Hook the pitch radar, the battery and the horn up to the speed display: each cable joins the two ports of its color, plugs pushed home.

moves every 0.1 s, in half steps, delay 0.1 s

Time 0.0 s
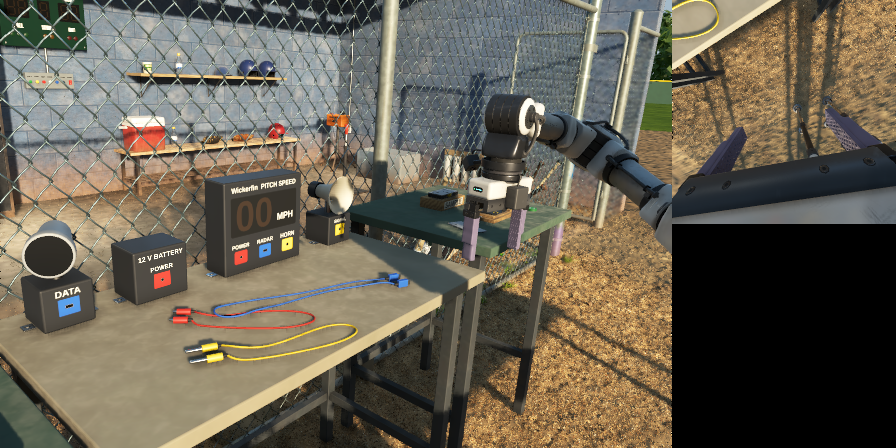C516 R570570465500600500582500557110e635529525

hold
B502502501
B506506503
B513512506
B519519510
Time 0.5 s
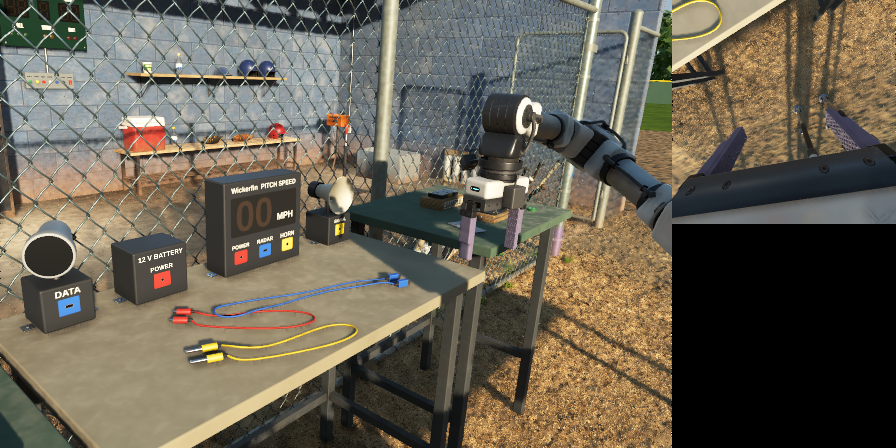C516 R568570465500600500581500558110e633529525

B525525513
B530530516
B534534518
B538538519
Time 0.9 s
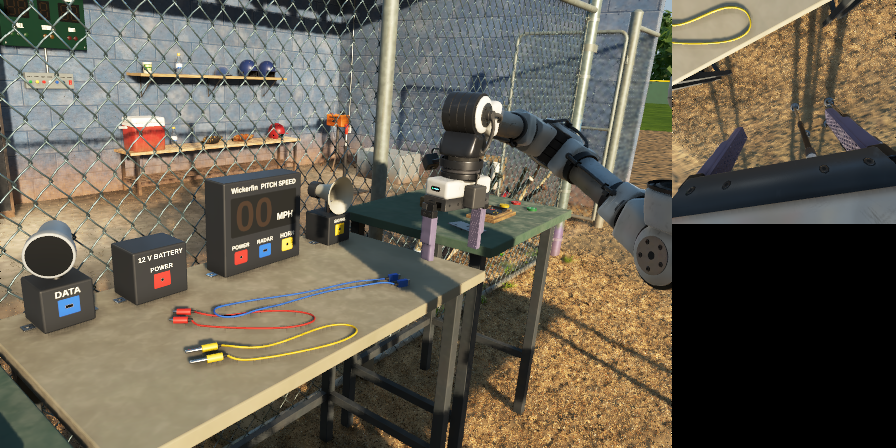C516 R549570462500600500579500561110e614529525

B540540520
B541542522
B542543522
B542542522
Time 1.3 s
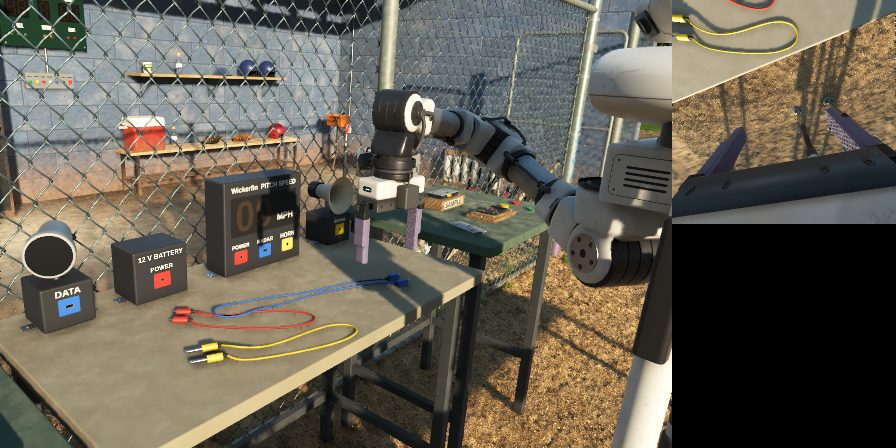C516 R520570457500600500575500566110e582529524

B540540521
B537538520
B534535518
B531531516
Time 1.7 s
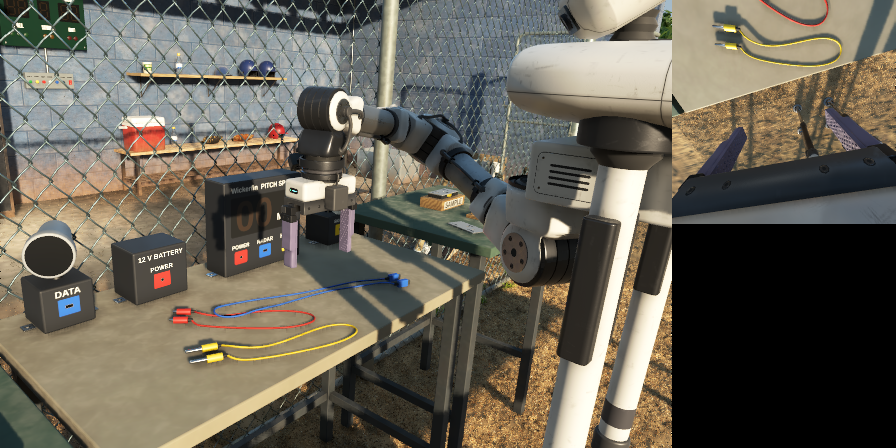C516 R493570450500600500571500571110e550529521

B526525513
B520520510
B514514507
B508508504
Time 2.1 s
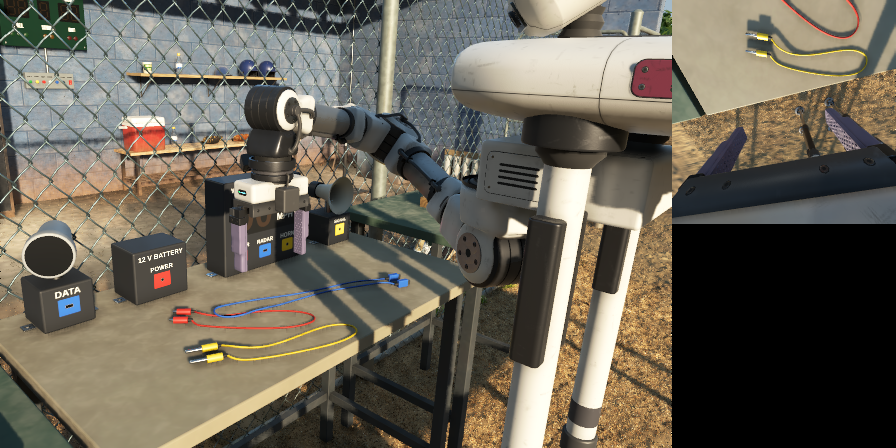C516 R476570445500600500568500573110e529529517

hold
hold
hold
hold
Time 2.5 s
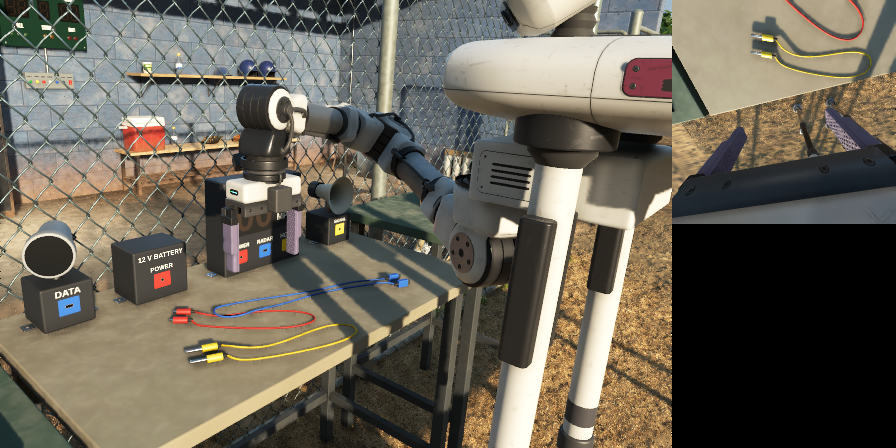C516 R475570444500600500568500573110e525529517

hold
hold
R503500497498500499500
R508502492495500497500e502500501
R513504484493500496500e507496502
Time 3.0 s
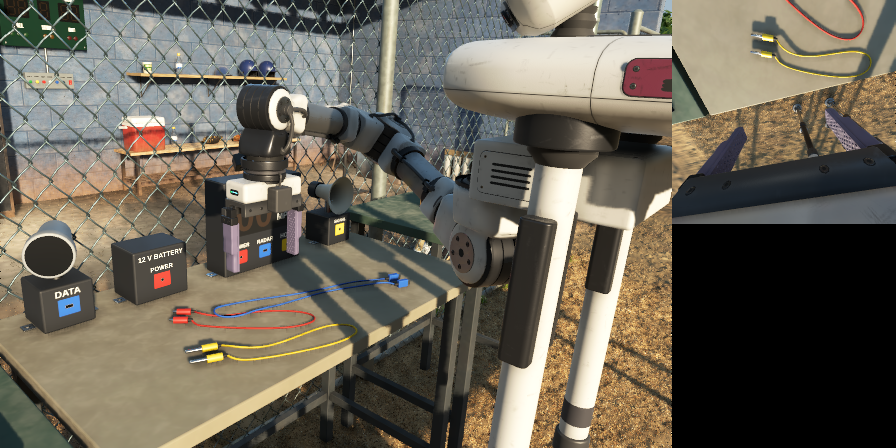C516 R475570444500600499568500574110e525529517

R517504479488500495500e509496502
R524504473483500492500e511498503
R530504465479500489500e514498505
R535504458476500486500e516496506
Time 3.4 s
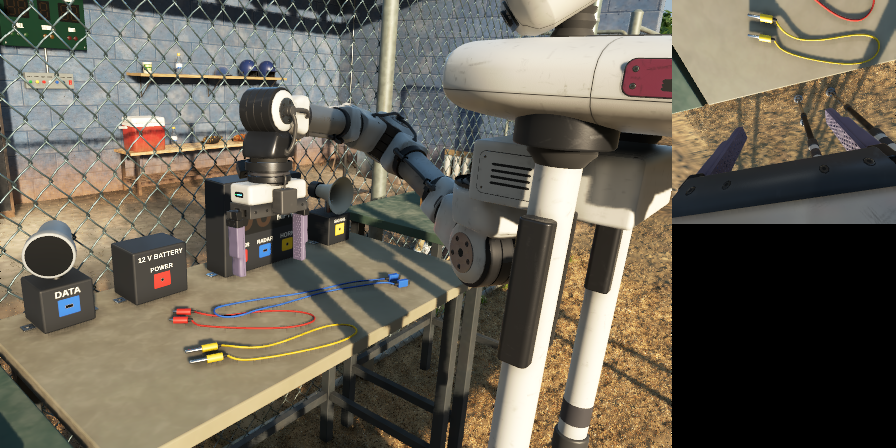C516 R479571439506599489568504573110e528529518

R540500453471502485500e518498508
R544494447469506483500e523498509
R547488443466508480500e523498509
R546482439462510479500e527498510
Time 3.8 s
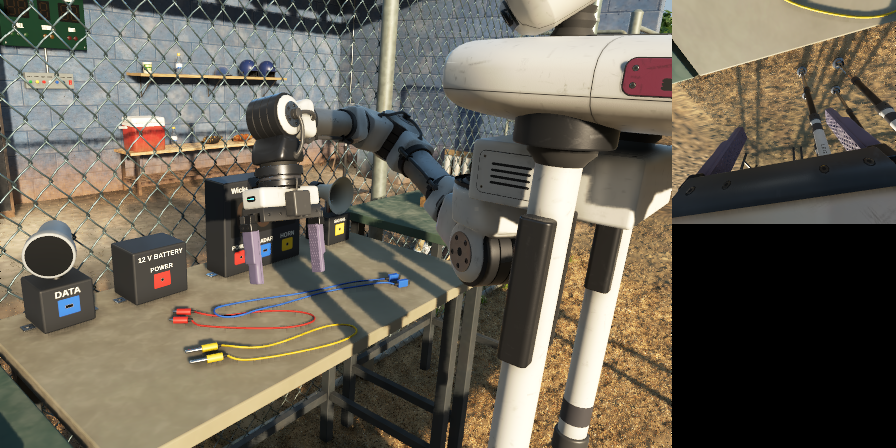C516 R487571429515594471570511571110e531528519

R546474437459514477500e529498509
R543466433456520474500e531498509
R537456433456524472500e533496508
R527446435453528469500e535496510
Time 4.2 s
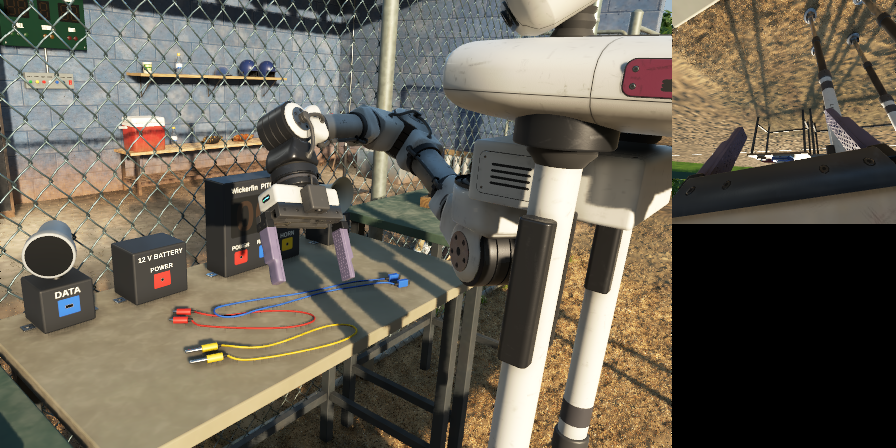C516 R497564414525575439581518556110e539527521

R515438438452536467500e537500509
R496430445453546460500e542500510
R470420456454558448500e540506511
R442408475454572431500e545514513
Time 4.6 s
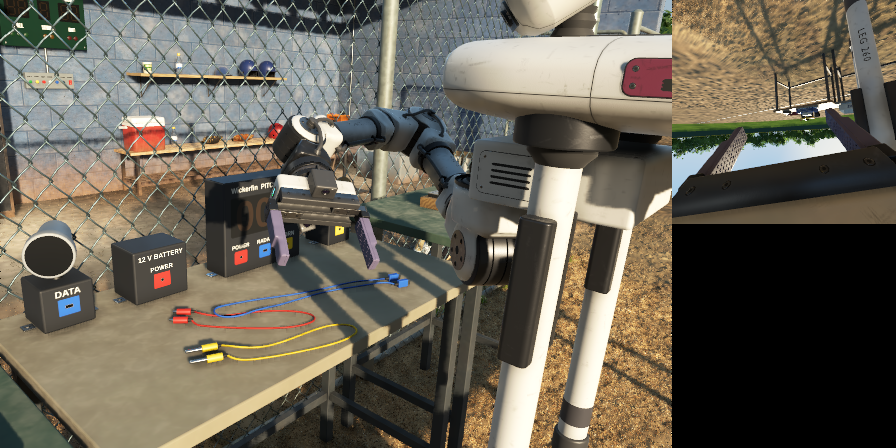C516 R500553402521548415595511530110e545526522

R423404499453576419500e548524517
R417410521451572413500e545528515
R415420538449564412500e541532514
R417428554444556411500e536534513
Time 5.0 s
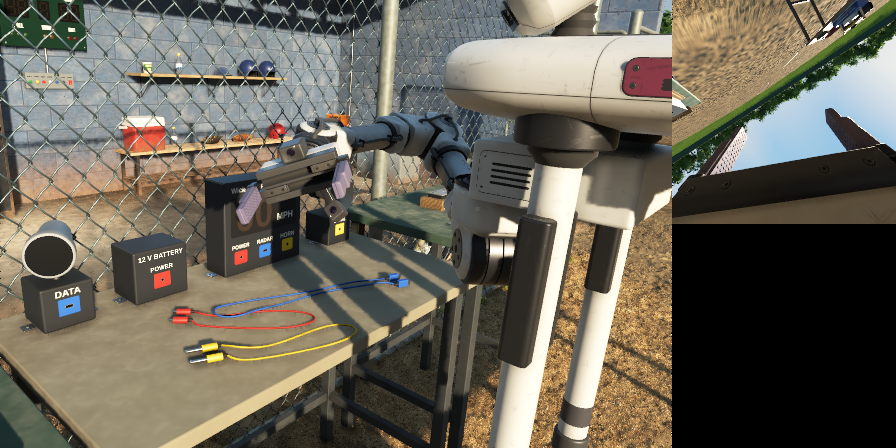C516 R485533401487512402589458483110e554529525

R420436568439552412500e538534513
R426448581435550413500e540532511
R432462590430546412500e539534509
R438476598425542416500
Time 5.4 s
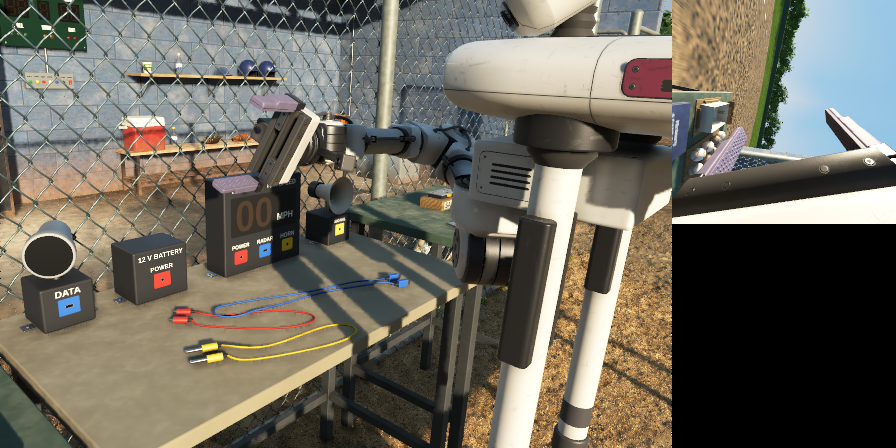C516 R468520415450491414535407489110e563535527

R446488604420540419500
R457502608416540422500
R468516609415540425500
R479528611414540429500e541528500
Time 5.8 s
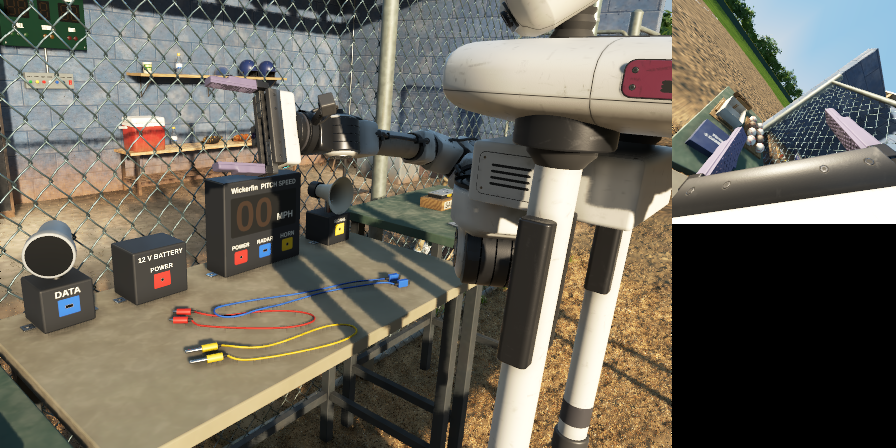C516 R456517438420488441480412544110e572542528

R488542616410542432500e547524496
R501560628409550432500e552524493
R521582639410558430500
R544596640418562430500
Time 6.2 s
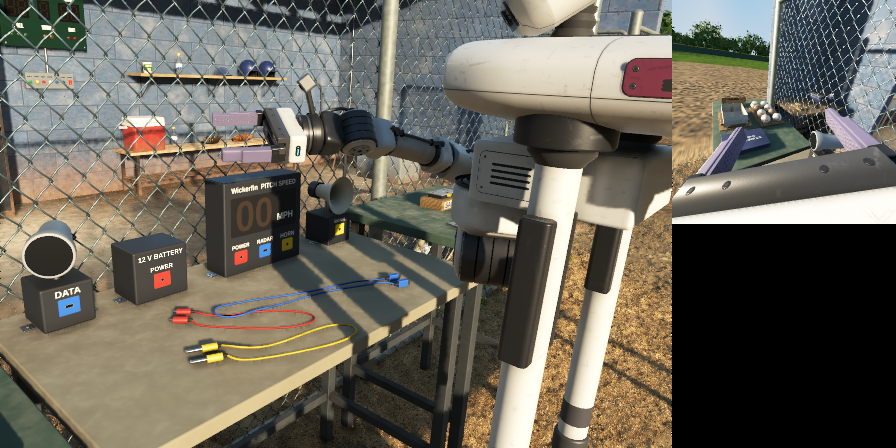C516 R455528467403510477476485596110e586549527

R559594625436560434500e567492479
R565582603456554441500e546482480
R563562579474546447500e525470485
R558542559486536452500e508462490
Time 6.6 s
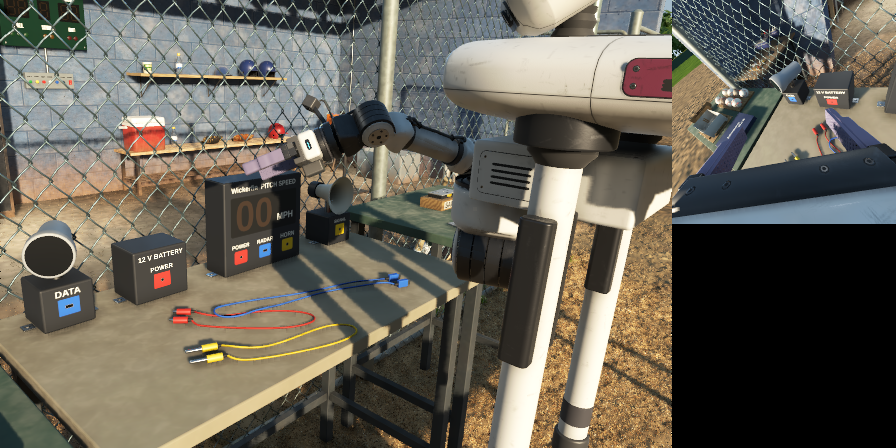C516 R466545490411545502517528594110e596548523

R551524547495528456500e495460495
R549512537500524461500e486458495
R547504529503520462500e485460498
R547498523502516467500e484464496
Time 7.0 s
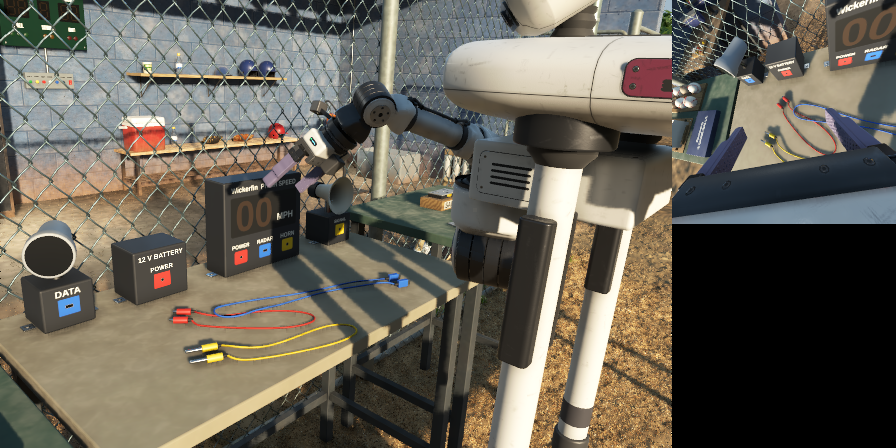C516 R479552501435574518549523584110e595539522

R546496517503514470500e486468495
R542494512501514473500e486470495
R537490509502512475500e487474497
R534490506501508479500e489480497
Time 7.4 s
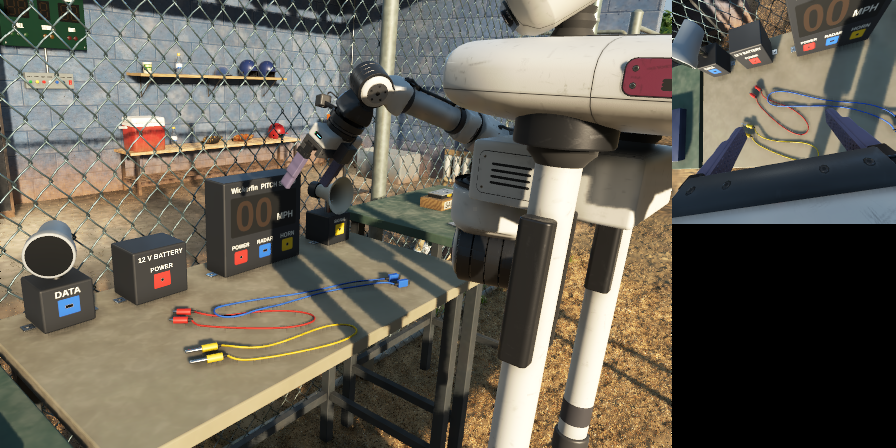C516 R489551504455586524562511578110e593533521

R530490505502508483500e493482498
R526492504502506485500e495484497
R519494501501504489500e495488497
R513496501500504492500e496492499
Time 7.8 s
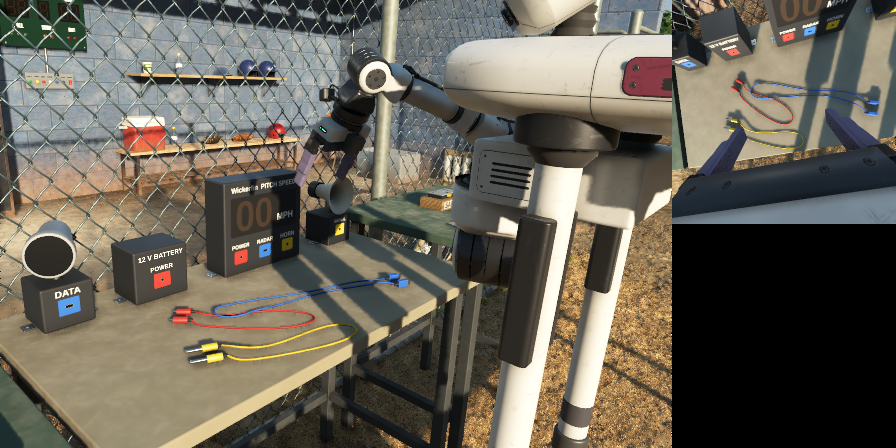C516 R495549505466590527566502575110e592530520

R507498502
R502500501
R500500500
hold
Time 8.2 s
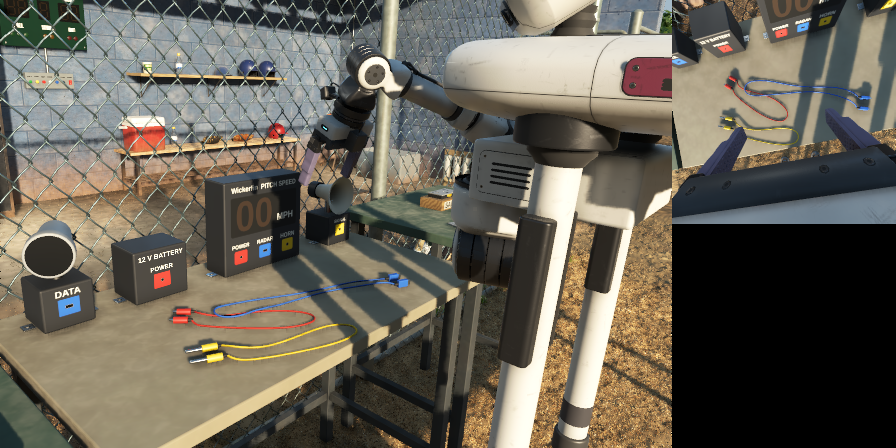C516 R496548505470591527567500574110e591529520

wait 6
R489508499500496500460
R477520498500492498460
R452538500500486498460
R432554499498478499500
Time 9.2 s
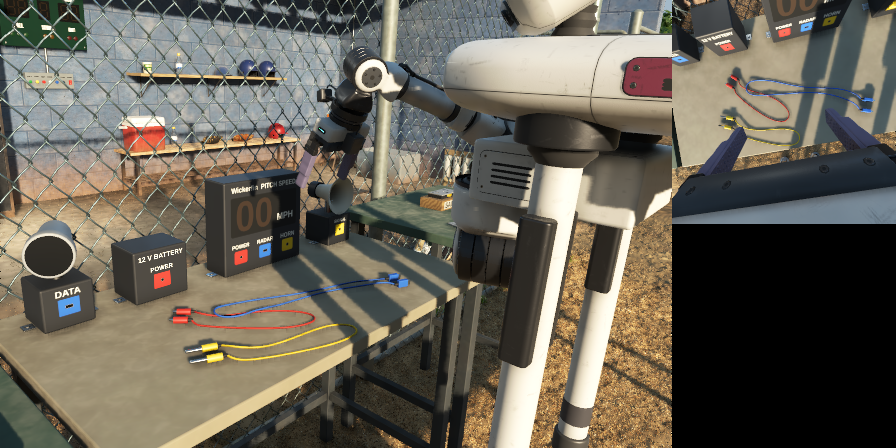C516 R493551505469592526564500577106e587531522

R417566496498472499460
R408570496498470499460e429530522
R406572497499470496460
R406574497499470496471
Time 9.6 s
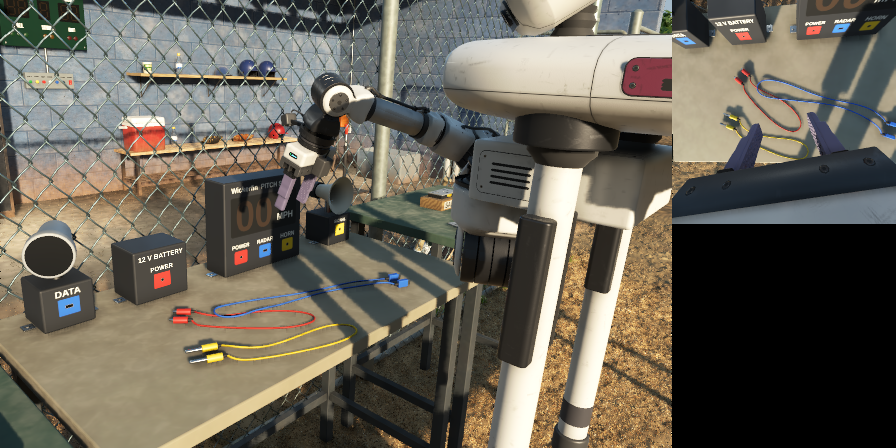C516 R474566505467593518547500588049e572538527

R404574496500470498500
R404574496500468498500
R406572497500468498500e422540503
R406572497498470499500e421538497
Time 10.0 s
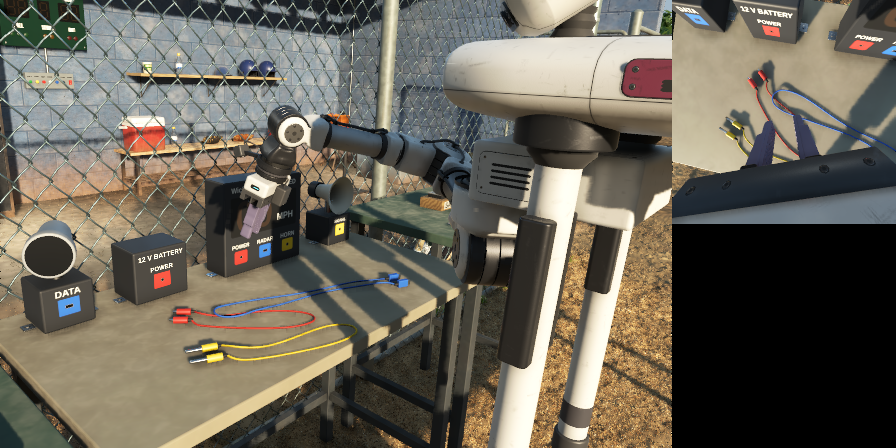C516 R454582504467594509526500597027e554547529

R404572497500470498500e420540494
R406574497499470496500e417540488
R412572495500472498500e419542483
R419568498500476500500e429536481
